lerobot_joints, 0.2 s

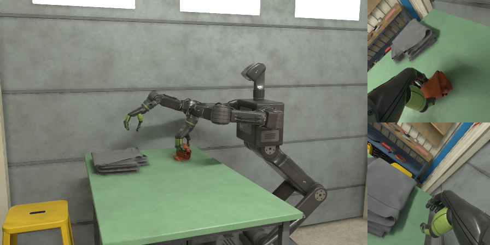R joints 90 25 -70 57 57 -65 31, 727 -188 978, 17 2 -98, 98 3 18, 40, tips 15 19 125, 21 74 126, 4 74 125, -13 75 122, -28 76 109. L joints 98 15 -94 101 72 -87 91, 457 -19 881, -20 -1 -98, -98 -7 21, 20, tips 16 -30 124, 21 -64 125, 4 -65 125, -13 -60 122, -28 -61 109. Torso joints 309. Base. Camera 903 1821 1329, -23 -96 -16, -97 23 0
{"right_j1.pos": 90.2, "right_j2.pos": 25.0, "right_j3.pos": -70.4, "right_j4.pos": 57.2, "right_j5.pos": 56.8, "right_j6.pos": -64.6, "right_j7.pos": 30.7, "right_grip.pos": 41, "right_thumb_x.pos": 14.5, "right_thumb_y.pos": 19.2, "right_thumb_z.pos": 124.8, "right_index_x.pos": 21.3, "right_index_y.pos": 73.9, "right_index_z.pos": 125.5, "right_middle_x.pos": 4.2, "right_middle_y.pos": 74.1, "right_middle_z.pos": 125.4, "right_ring_x.pos": -12.6, "right_ring_y.pos": 74.7, "right_ring_z.pos": 121.6, "right_little_x.pos": -28.0, "right_little_y.pos": 76.3, "right_little_z.pos": 109.4, "left_j1.pos": 98.1, "left_j2.pos": 15.2, "left_j3.pos": -94.1, "left_j4.pos": 101.2, "left_j5.pos": 72.0, "left_j6.pos": -86.6, "left_j7.pos": 91.1, "left_grip.pos": 21, "left_thumb_x.pos": 15.6, "left_thumb_y.pos": -29.9, "left_thumb_z.pos": 124.2, "left_index_x.pos": 20.7, "left_index_y.pos": -64.2, "left_index_z.pos": 125.0, "left_middle_x.pos": 4.0, "left_middle_y.pos": -65.1, "left_middle_z.pos": 125.1, "left_ring_x.pos": -12.7, "left_ring_y.pos": -60.1, "left_ring_z.pos": 121.9, "left_little_x.pos": -27.9, "left_little_y.pos": -61.3, "left_little_z.pos": 109.0, "t1.pos": 308.7, "forward.pos": 0.0, "left.pos": 0.0, "turn_left.pos": 0.0}

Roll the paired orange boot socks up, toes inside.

{"right_j1.pos": 90.2, "right_j2.pos": 25.0, "right_j3.pos": -70.4, "right_j4.pos": 57.2, "right_j5.pos": 56.8, "right_j6.pos": -64.6, "right_j7.pos": 30.7, "right_grip.pos": 41, "right_thumb_x.pos": 14.6, "right_thumb_y.pos": 19.0, "right_thumb_z.pos": 124.8, "right_index_x.pos": 21.3, "right_index_y.pos": 74.0, "right_index_z.pos": 125.5, "right_middle_x.pos": 4.2, "right_middle_y.pos": 74.2, "right_middle_z.pos": 125.3, "right_ring_x.pos": -12.6, "right_ring_y.pos": 74.8, "right_ring_z.pos": 121.6, "right_little_x.pos": -27.9, "right_little_y.pos": 76.5, "right_little_z.pos": 109.4, "left_j1.pos": 97.5, "left_j2.pos": 15.2, "left_j3.pos": -93.5, "left_j4.pos": 100.9, "left_j5.pos": 73.4, "left_j6.pos": -85.7, "left_j7.pos": 87.9, "left_grip.pos": 20, "left_thumb_x.pos": 15.0, "left_thumb_y.pos": -30.8, "left_thumb_z.pos": 124.0, "left_index_x.pos": 20.6, "left_index_y.pos": -62.5, "left_index_z.pos": 124.4, "left_middle_x.pos": 4.0, "left_middle_y.pos": -64.9, "left_middle_z.pos": 125.0, "left_ring_x.pos": -12.6, "left_ring_y.pos": -60.1, "left_ring_z.pos": 121.8, "left_little_x.pos": -27.8, "left_little_y.pos": -61.3, "left_little_z.pos": 109.0, "t1.pos": 308.8, "forward.pos": 0.0, "left.pos": 0.0, "turn_left.pos": 0.0}
